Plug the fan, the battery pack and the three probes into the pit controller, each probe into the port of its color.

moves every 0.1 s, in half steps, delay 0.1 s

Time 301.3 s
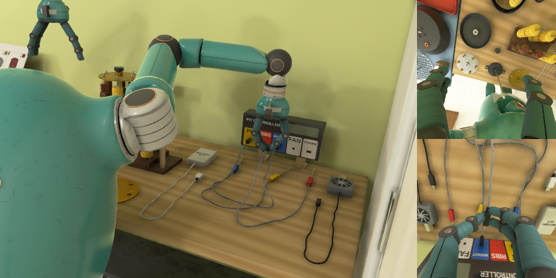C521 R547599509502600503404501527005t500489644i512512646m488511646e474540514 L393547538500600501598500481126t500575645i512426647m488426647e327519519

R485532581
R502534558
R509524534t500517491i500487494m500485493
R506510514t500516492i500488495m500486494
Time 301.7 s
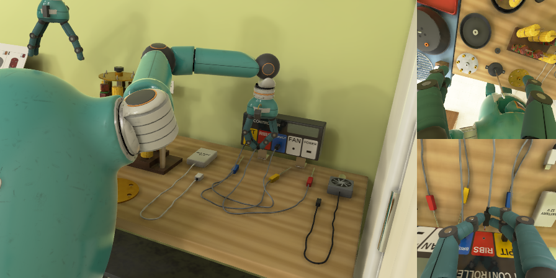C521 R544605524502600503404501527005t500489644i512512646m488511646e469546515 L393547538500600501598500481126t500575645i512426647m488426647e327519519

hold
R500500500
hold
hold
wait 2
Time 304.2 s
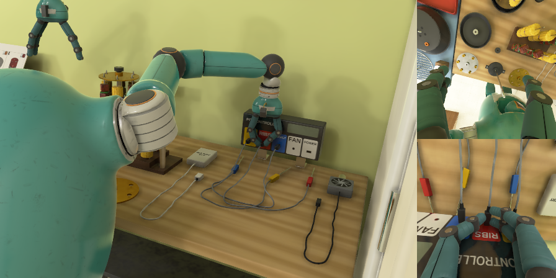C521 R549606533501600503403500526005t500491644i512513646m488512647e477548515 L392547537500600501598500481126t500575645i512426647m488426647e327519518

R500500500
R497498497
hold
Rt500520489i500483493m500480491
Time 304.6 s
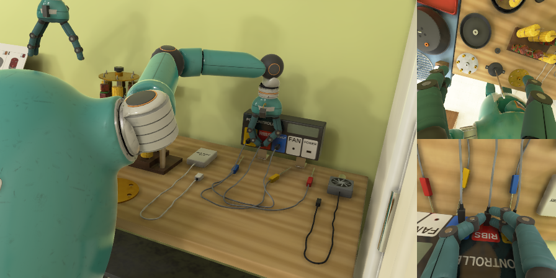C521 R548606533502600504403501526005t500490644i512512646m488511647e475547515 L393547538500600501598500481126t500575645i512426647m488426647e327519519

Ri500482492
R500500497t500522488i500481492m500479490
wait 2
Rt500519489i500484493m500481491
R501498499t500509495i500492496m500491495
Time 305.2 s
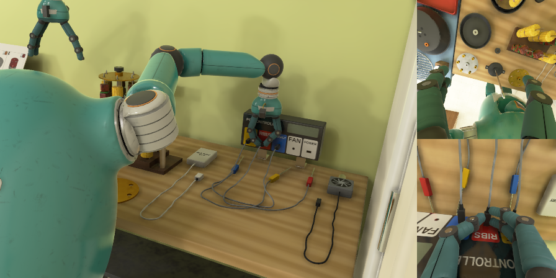C521 R548606533502600504403501526004t500490644i512512646m488511647e475547515 L393547538500600501598500481126t500575645i512426647m488426647e327519519

Rt500496500i500502500m500502499
R500498497t500491501i500506501m500506500
R500488494t500491502i500506501m500507500
R500476489i500505501
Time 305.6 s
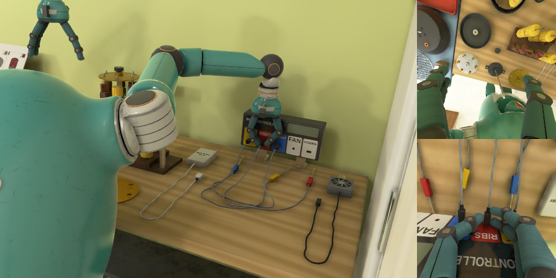C521 R548605532502600504403501526013t500485644i512515646m488515646e475547515 L393547538500600501598500481126t500575645i512426647m488426647e327519519

R508466472t500497501i500502500m500503500
R520462452t500499500m500501500
R539478435t500501500m500499500
R553498423
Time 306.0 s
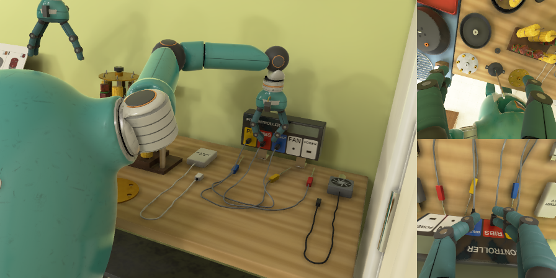C521 R551598525502600504403501526021t500480646i512518646m488519646e476543514 L393547538500600501598500481126t500575645i512426647m488426647e327519519

R561510419499502501500
R563512419500502500500
R565514418500502500500
R562516418500502500500
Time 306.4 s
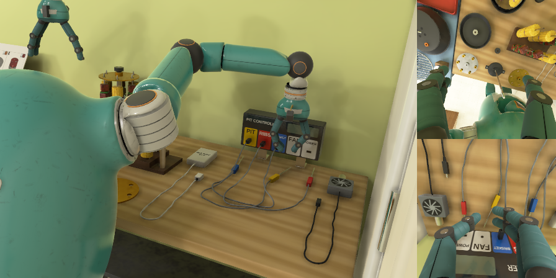C521 R564600508502600504404500527019t500481646i512518646m488518646e488542513 L393547538500600501598500481126t500575645i512426647m488426647e327519519

R555526419500502500500e569498479
R551536421501502499500e564504479
R542546423501502499500
R535552428
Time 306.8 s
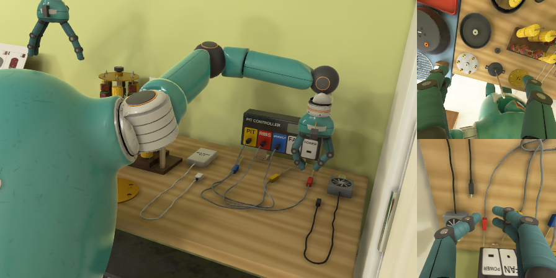C521 R576606491501600505404500528019t500481646i512518646m488518646e503542508 L393547538500600501598500481126t500575645i512426647m488426647e327519519

R525546443
R517532460
R508516480
hold
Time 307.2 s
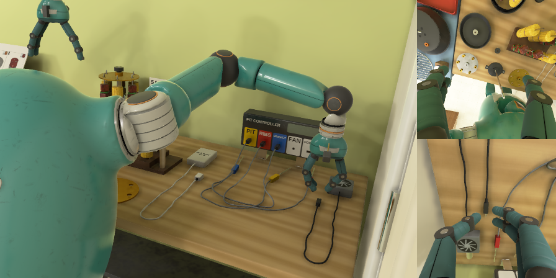C521 R581615480501600505404500529019t500481646i512518646m488518646e512546505 L393547538500600501598500481126t500575645i512426647m488426647e327519519

R500500500
hold
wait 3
R500514503500498500500
R499530504
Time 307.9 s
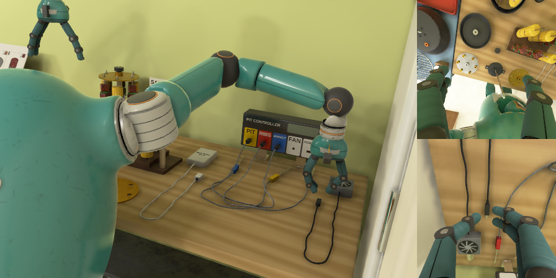C521 R581615479502600505404500529019t500481646i512518646m488518646e513547505 L393547538500600501598500481126t500575645i512426647m488426647e327519519

R500542503500496500500
R499542501
R500534500
R500520500
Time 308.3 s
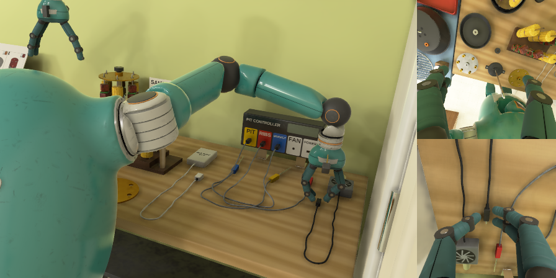C521 R581623480501600505404500526019t500481646i512518646m488518646e513551505 L393547538500600501598500481126t500575645i512426647m488426647e327519519

R500510500
hold
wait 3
Rt500505499i500496500m500495500
R500502500
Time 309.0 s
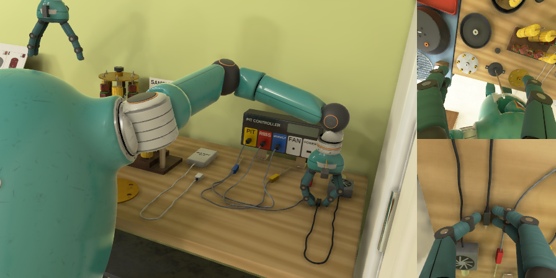C521 R581625480502600505404500526019t500482646i512518646m488518646e514552505 L393547538500600501598500481126t500575645i512426647m488426647e327519519

Rt500505500
Rt500504500i500496500m500495500
Rt500504500i500496500m500495500
Rt500505500
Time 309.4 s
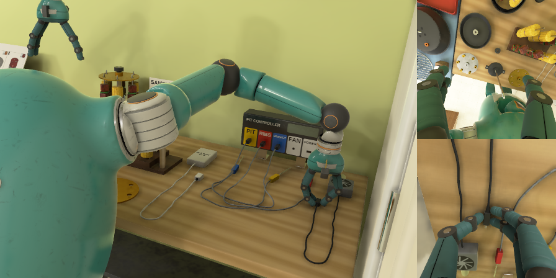C521 R581625480502600505404500526010t500487645i512515646m488513647e514552505 L393547538500600501598500481126t500575645i512426647m488426647e327519519

Rt500499500i500496500m500501500
Rt500509496i500494498m500493497
Rt500518490i500487494m500485493
Rt500526485i500481491m500479489
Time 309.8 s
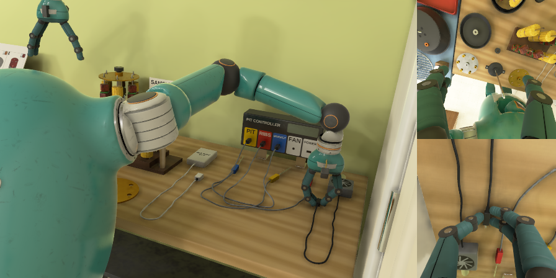C521 R581625480502600505404500526007t500488645i512513646m488511647e514552505 L393547538500600501598500481126t500575645i512426647m488426647e327519519

Rt500524486
Rt500518491i500486494m500484493
Rt500516492i500488495m500486494
R500498500
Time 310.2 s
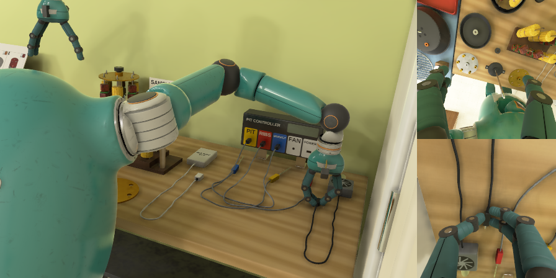C521 R581625480501600505404500526005t500489644i512512646m488511646e514552505 L393547538500600501598500481126t500575645i512426647m488426647e327519519

R500488500
R499476504
R493456513
R486442526
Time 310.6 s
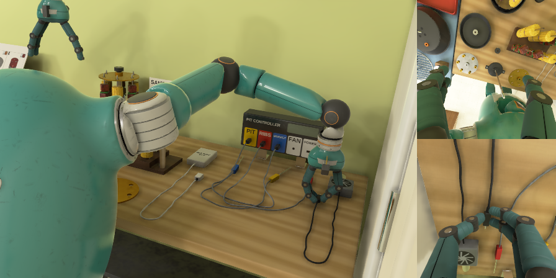C521 R581622481502600505404500526005t500489644i512512646m488511646e513551505 L393547538500600501598500481126t500575645i512426647m488426647e327519519

R473440550
R462450569499500501500
R455464582
R454474589
